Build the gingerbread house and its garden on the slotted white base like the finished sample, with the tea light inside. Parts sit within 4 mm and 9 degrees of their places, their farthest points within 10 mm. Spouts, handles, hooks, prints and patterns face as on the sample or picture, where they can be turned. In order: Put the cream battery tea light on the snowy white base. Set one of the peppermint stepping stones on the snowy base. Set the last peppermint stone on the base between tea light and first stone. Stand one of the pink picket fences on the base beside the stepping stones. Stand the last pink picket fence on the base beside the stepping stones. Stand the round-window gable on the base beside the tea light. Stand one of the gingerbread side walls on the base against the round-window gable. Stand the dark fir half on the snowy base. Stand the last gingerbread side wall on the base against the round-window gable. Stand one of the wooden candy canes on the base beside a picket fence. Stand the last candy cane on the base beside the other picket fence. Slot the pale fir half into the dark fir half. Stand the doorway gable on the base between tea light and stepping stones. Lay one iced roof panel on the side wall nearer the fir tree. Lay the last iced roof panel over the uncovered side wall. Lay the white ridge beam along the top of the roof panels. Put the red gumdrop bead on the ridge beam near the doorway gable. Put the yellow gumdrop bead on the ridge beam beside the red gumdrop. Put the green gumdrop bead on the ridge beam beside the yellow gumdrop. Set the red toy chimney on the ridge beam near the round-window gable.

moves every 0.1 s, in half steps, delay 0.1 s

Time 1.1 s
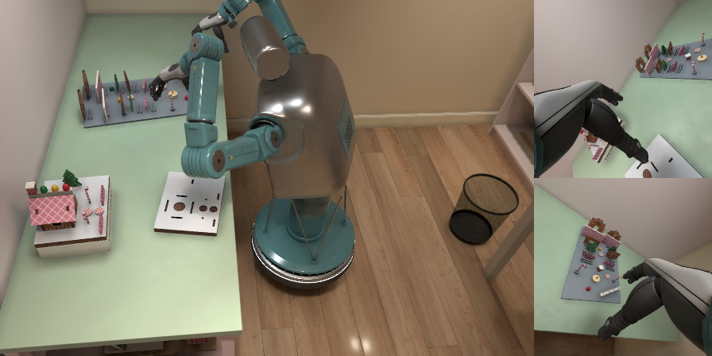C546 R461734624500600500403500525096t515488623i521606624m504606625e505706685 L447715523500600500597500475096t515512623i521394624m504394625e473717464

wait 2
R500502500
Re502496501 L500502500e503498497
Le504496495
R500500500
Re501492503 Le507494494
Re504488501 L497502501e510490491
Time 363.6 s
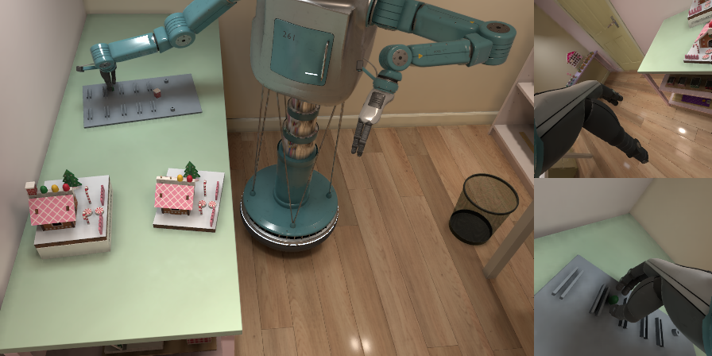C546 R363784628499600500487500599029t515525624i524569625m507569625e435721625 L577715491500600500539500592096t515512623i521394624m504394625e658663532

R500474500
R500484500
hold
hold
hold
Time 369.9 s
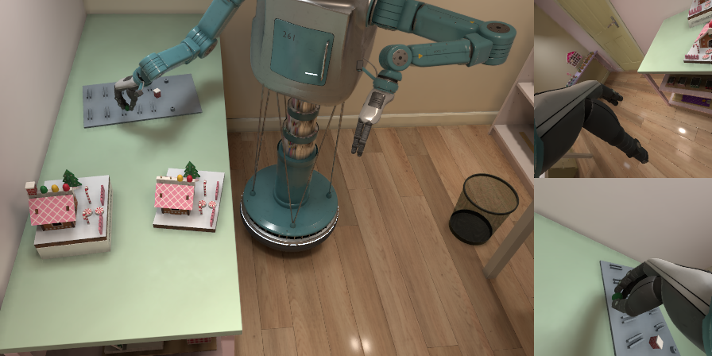C546 R394768575493600500408493537010t515535624i523560625m507558625e452734631 L577715491500600500539500592096t515512623i521394624m504394625e658663532

R545482423501462503500e494496478
R545482423501462503500t501507498
R545482425500462500500t501508498
R546484426500462500500
R545482425501462503500
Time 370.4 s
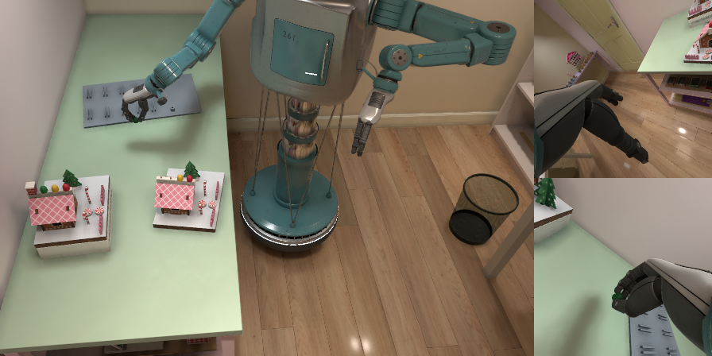C546 R405764554491600498400491503009t515535624i524560625m507558625e451734624 L577715491500600500539500592096t515512623i521394624m504394625e658662532

R545482423501462503500m500497499
R545482423499462502500
R547484424499462502500
R545484425501462503500
R545482423501462503500e495486459
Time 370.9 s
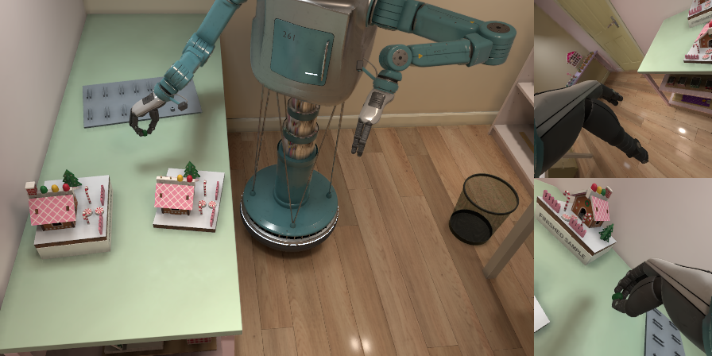C546 R417759534490599496406489469009t515535624i524560625m507558625e451733615 L577715491500600500539500592096t515512623i521394624m504394625e658663532

R545482423499462502500
R545482425499462502500t502509497i499494498
R545482425501462503500t502510497m499496498
R545482423501462503500
R545482423499462502500i499493498
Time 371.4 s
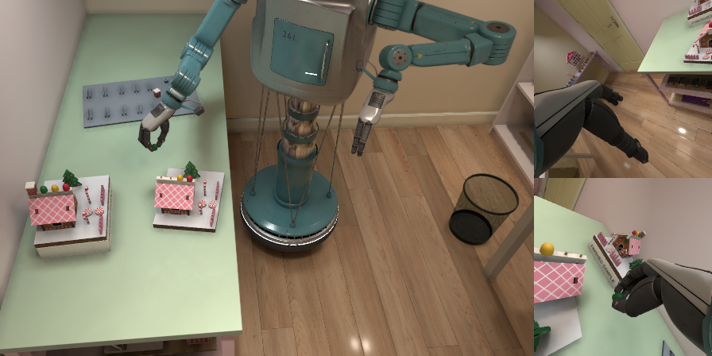C546 R429754513489599493423487438009t515535624i524560625m507558625e451729603 L577715491500600500539500592096t515512623i521394624m504394625e658662532

R546484426499462502500
R543486429501462503500
R540490432499466502500
R534498440499470502500
R524512462500480500500
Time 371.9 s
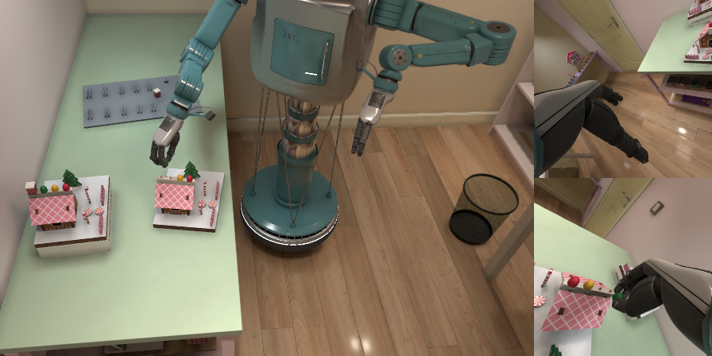C546 R441750493490599490448486416008t515535624i524560625m506558625e453723590 L577715491500600500539500592096t515512623i521394624m504394625e658662532

R512520481500490500500
R505516493t502508497i498494498m500498499
Rt502506498i498495498m501499500
hold
hold
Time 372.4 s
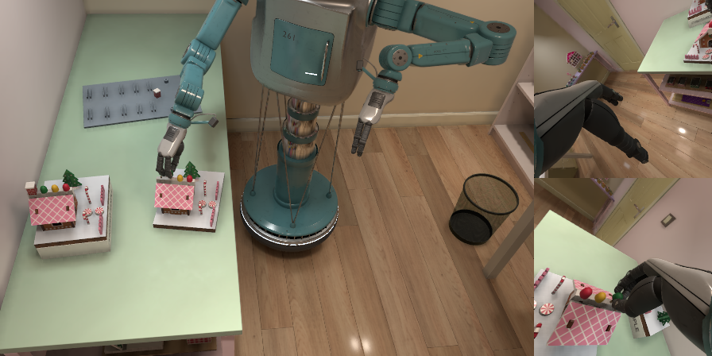C546 R444753488490599490457486411009t515535624i524560625m506558625e455722586 L577715491500600500539500592096t515512623i521394624m504394625e658662532

hold
R497504501501500496500
R496508500505500493500
R496508500
R498508499
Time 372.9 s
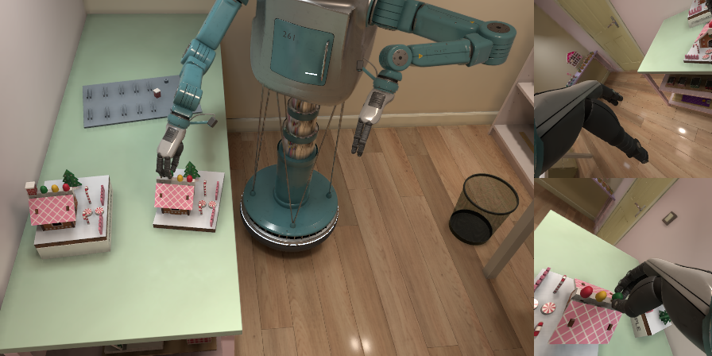C546 R444754488492599491456489411009t515535624i523560625m507558625e455721586 L577715491500600500539500592096t515512623i521394624m504394625e658663532

R500508500501500498500
R500508500
R500506500
R500506500
hold
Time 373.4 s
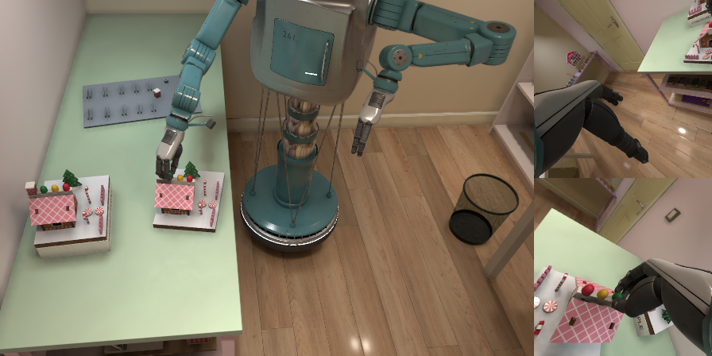C546 R444756488494599492456490411009t515535624i523560625m507558625e455721586 L577715491500600500539500592096t515512623i521394624m504394625e658663532

hold
hold
R500502500501500503500
R500506500503500503500
R500506500503500503500
R500506500
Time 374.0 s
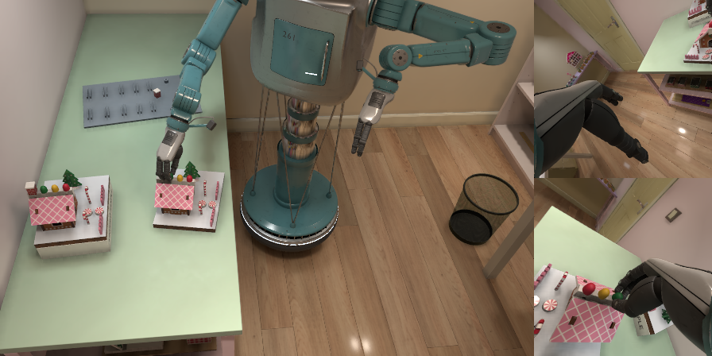C546 R443757488493599493456490411009t515535624i523560625m507558625e455721585 L577715491500600500539500592096t515512623i521394624m504394625e658663532

hold
hold
Rt500505499i500496499
R498500499t500502500i500499500m500499500
Rt500499500i500501500m500501500
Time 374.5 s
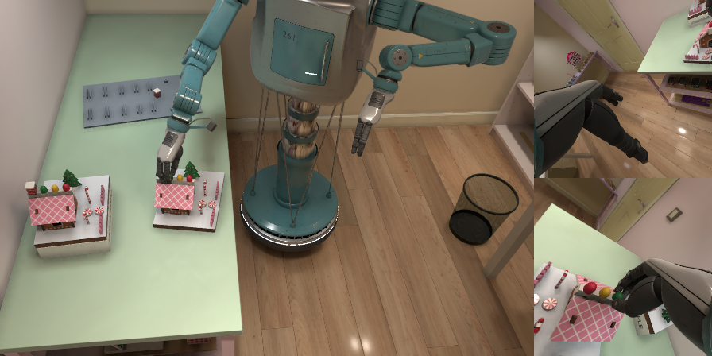C546 R443758488492599494457491410010t515535624i523560625m507558625e456721585 L577715491500600500539500592096t515512623i521394624m504394625e658662532

Rt500499500i499501500m500502500
Rt500498500i499502500m500502500
Rt500498500i500502500m500503500
Rt500494500i500506500m500507500
Rt500493500i500507500m500508500
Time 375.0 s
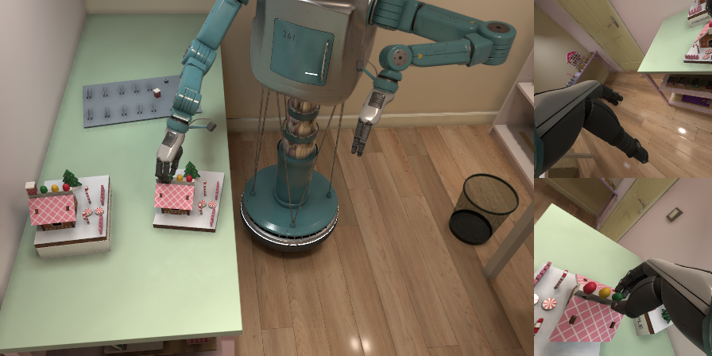C546 R443758488492599494457491410014t515532624i523563625m507560626e455721585 L577715491500600500539500592096t515512623i521394624m504394625e658663532

Ri500504500
hold
hold
hold
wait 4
R500484500t500498500i500502500m500502500
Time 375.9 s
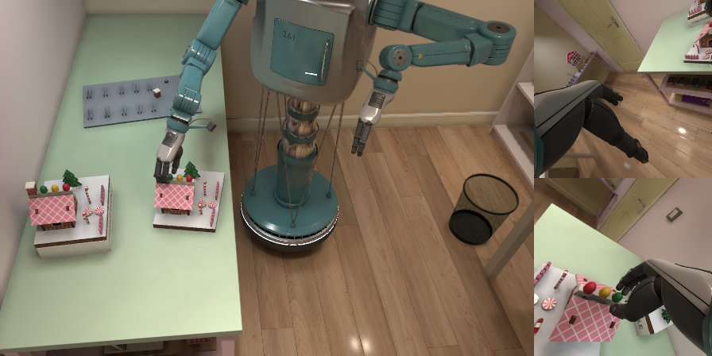C546 R443758488492599494457491410028t515525624i523568625m507569626e455721585 L577715491500600500539500592096t515512623i521394624m504394625e658663532

R499464502
R497448514500506500500
R493444529500512500500e480496512
R483458554499522497500
R479482576499530497500
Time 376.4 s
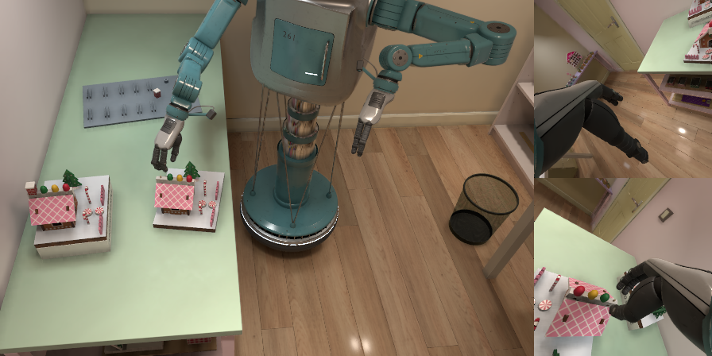C546 R442747492491599493451490413032t515524624i523570625m507571626e453720586 L577715491500600500539500592096t515512623i521394624m504394625e658663532

R476506589501536498500
R474516593501538498500
R473522595501540498500
R473524597501540498500
R473524597501540498500
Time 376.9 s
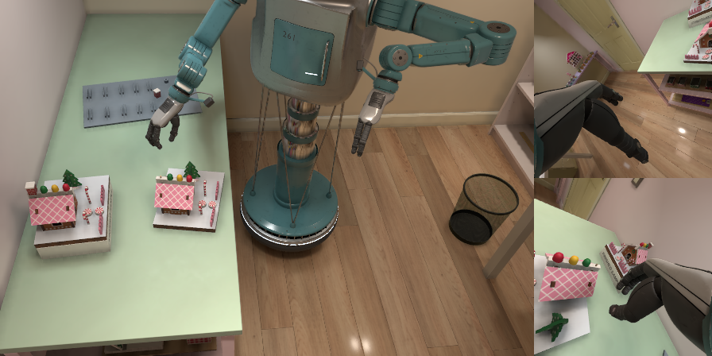C546 R436749516492600495425491434032t515524624i523570625m507571626e450728601 L577715491500600500539500592096t515512623i521394624m504394625e658663532

R473522597501540498500
R471522596501540496500e499516564
R473524597501540496500e500512565
R473524597501540498500
R473522595501540498500
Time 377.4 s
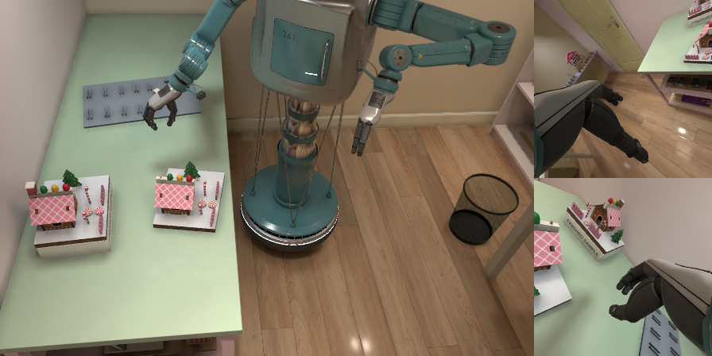C546 R429755542494600498407493465032t515524624i523570625m507571626e451733619 L577715491500600500539500592096t515512623i521394624m504394625e658663532

R473522595501540498500
R473522595501540498500
R473522597501538498500
R473522597501538498500e512500563
R473522595501538498500
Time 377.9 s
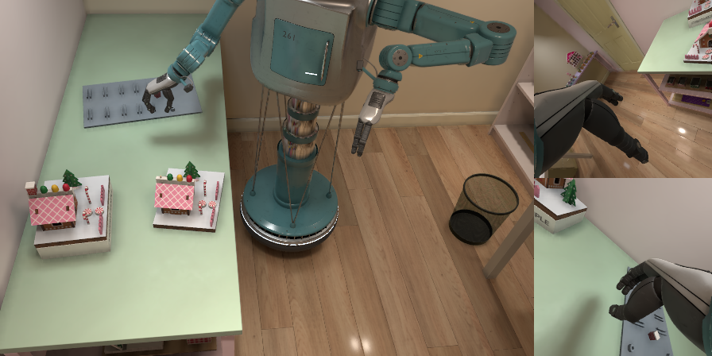C546 R422760567495600499400495500032t515524624i523570625m507571626e455736636 L577715491500600500539500592096t515512623i521394624m504394625e658662532

R473522595501540498500
R473522595501540498500
R473522595501538498500
R473522595501538498500
R473522595501540498500e524492544
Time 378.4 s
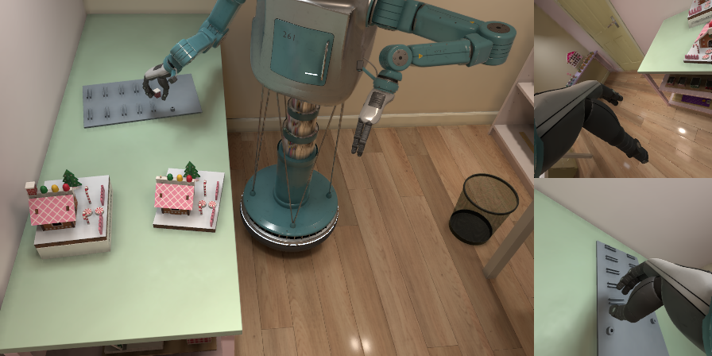C546 R415766593497600500407497536032t515524624i523570625m507571626e461735651 L577715491500600500539500592096t515512623i521394624m504394625e658663532

R473522595499540497500
R474522593499538497500
R476528587501534498500
R479532576503530499500
R485532548501520498500
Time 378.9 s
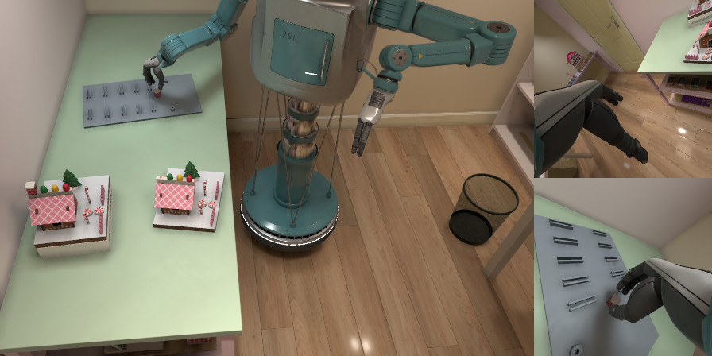C546 R409773617500600500424500565032t515524624i523570625m507571626e469734661 L577715491500600500539500592096t515512623i521394624m504394625e658663532

R494530521500510500500
R497518507
hold
R500500500
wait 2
R503516497
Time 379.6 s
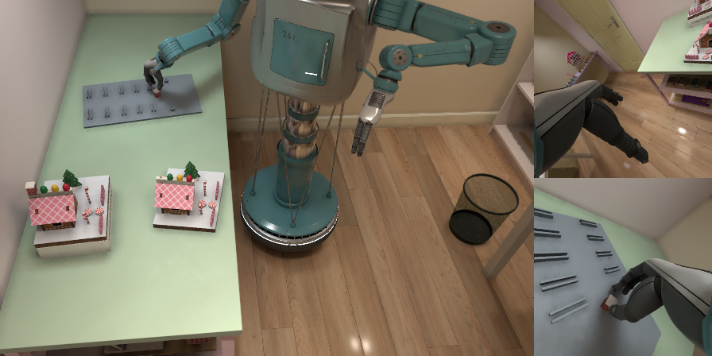C546 R407778622500600500429500570032t515524624i523570625m507571626e472734662 L577715491500600500539500592096t515512623i521394624m504394625e658663532

R504530495e501502498
R503536497
R500534500
R500522500
hold
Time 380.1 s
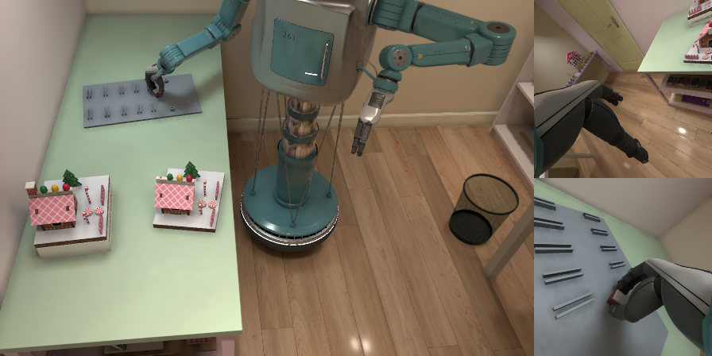C546 R408785622500600500429500570032t515524624i523570625m507571626e472735661 L577715491500600500539500592096t515512623i521394624m504394625e658663532

hold
hold
Rt500505500i500496500m500494499
hold
Ri500496500m500495500
Rt500504500i500495500m500495500
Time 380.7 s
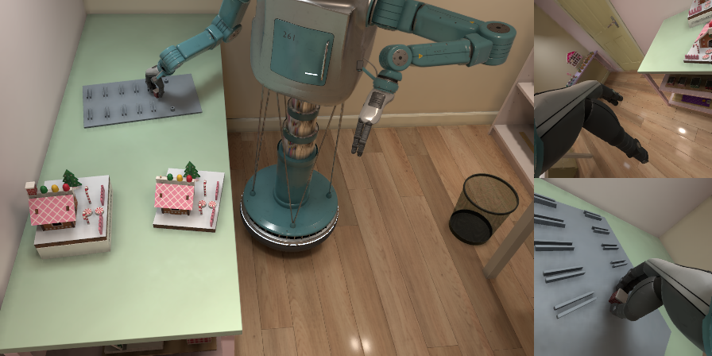C546 R408785622500600500429500570024t515528624i523567625m507566625e473735661 L577715491500600500539500592096t515512623i521394624m504394625e658663532

hold
Rt500503500i500496500
Rt501503499i500499499
Rt501507498i500497499m499497499
Rt501511497i500496499m499495498
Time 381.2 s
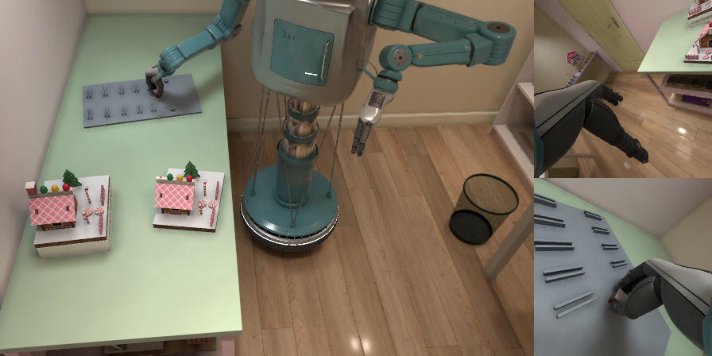C546 R408785622500600500429500570017t515531624i523563625m507562625e473735661 L577715491500600500539500592096t515512623i521394624m504394625e658663532

Rt501509498
Rt501509498i499495499m500494498
Ri499494499
Rt500510497i499494498
hold
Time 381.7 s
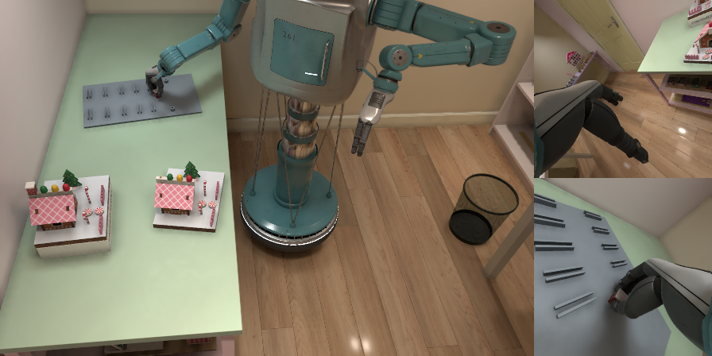C546 R408785622500600500429500570015t515532624i524562625m506561625e473735661 L577715491500600500539500592096t515512623i521394624m504394625e658663532

hold
R500484500
R500470500
R500464500
R500468500501500498500
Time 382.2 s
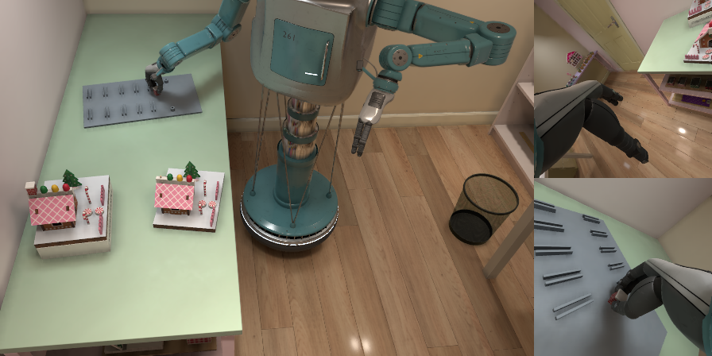C546 R408781621500600500429500570014t515532624i524562625m507561625e472735661 L577715491500600500539500592096t515512623i521394624m504394625e658663532

R500480500
hold
hold
hold
R503498488500494500500
R506494474500488500500
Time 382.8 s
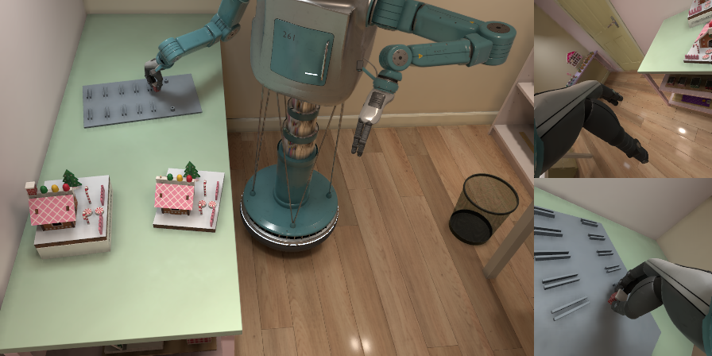C546 R408778622500600500429500570014t515532624i524562625m507561625e471734662 L577715491500600500539500592096t515512623i521394624m504394625e658663532

R511490457499478502500
R515486441499470502500e483496495
R517482429500464500500
R517482425500462500500
R516482422499462502500
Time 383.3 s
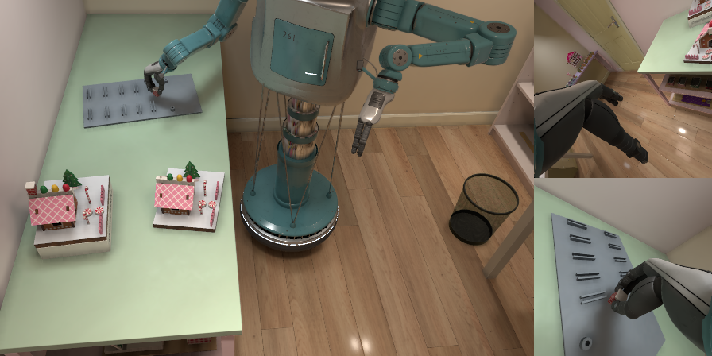C546 R411775609500600500415500553014t515532624i524562625m507561625e468734660 L577715491500600500539500592096t515512623i521394624m504394625e658663532

R518482421499460502500
R518480421500460500500
R517480423500460500500e467496474
R517482423500460500500e466494472
R517482423500462500500e469496469
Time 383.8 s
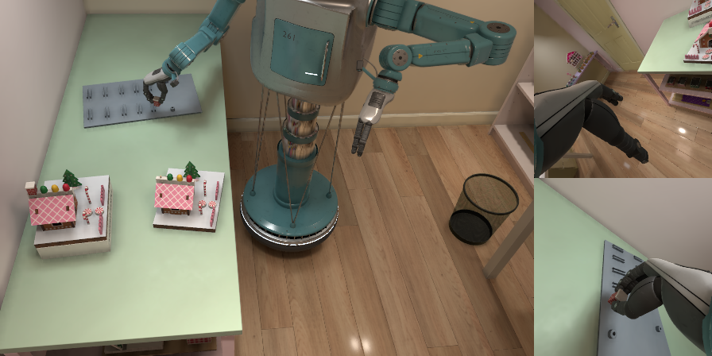C546 R415770588498600500402498519014t515532624i524562625m507561625e460734653 L577715491500600500539500592096t515512623i521394624m504394625e658663532

R517482423498462499500
R517482423498460499500
R516480422499460502500
R517480423499462502500
R518482421500462500500
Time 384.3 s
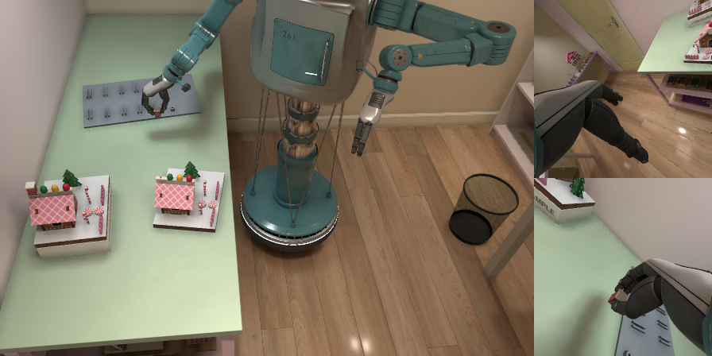C546 R420765568498600500401498483014t515532624i524562625m507561625e453733643 L577715491500600500539500592096t515512623i521394624m504394625e658662532

R518482421498460499500
R517480423498460499500
R517480423499460502500
R516482422499460502500
R517482423500462500500
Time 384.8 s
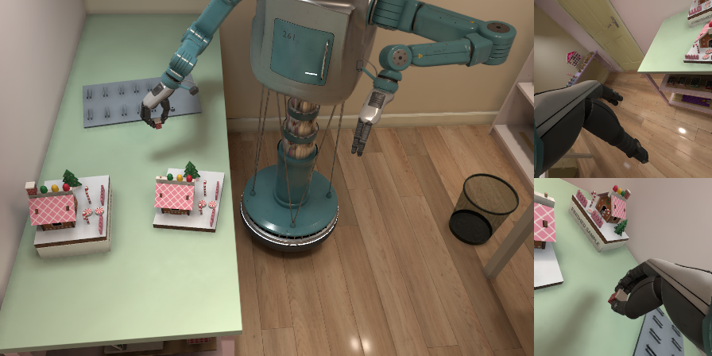C546 R424760547497600499414497449014t515532624i524562625m507561625e448732631 L577715491500600500539500592096t515512623i521394624m504394625e658662532

R517480423498462499500
R517480423497460501500
R517482423499460502500
R517482423500462500500
R518480421498462499500
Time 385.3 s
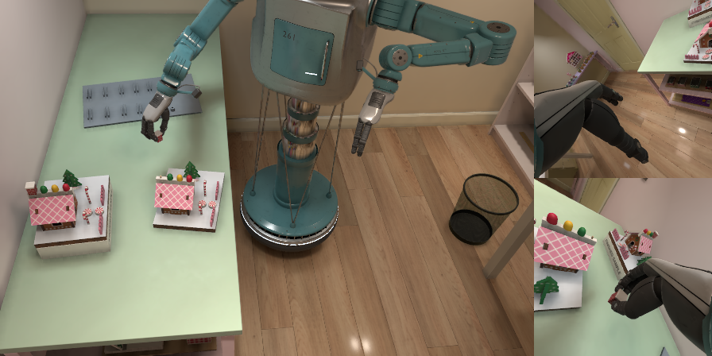C546 R428756528497600498435496424014t515532624i524562625m507561625e444728616 L577715491500600500539500592096t515512623i521394624m504394625e658662532

R517480423498460499500
R517480423499460502500
R517482423499460502500
R517482423500462500500
R517484425500462500500
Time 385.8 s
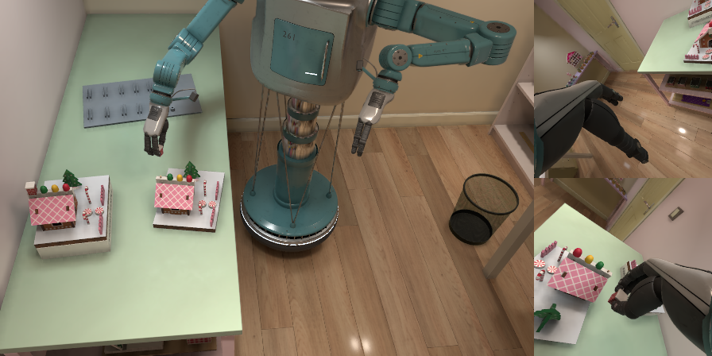C546 R433750505497600497470496405014t515532624i524562625m507561625e443721600 L577715491500600500539500592096t515512623i521394624m504394625e658662532

R514488430497464501500
R513498441497470501500
R509510461500480500500
R506520479500490500500t502510497m500494497
R501516492
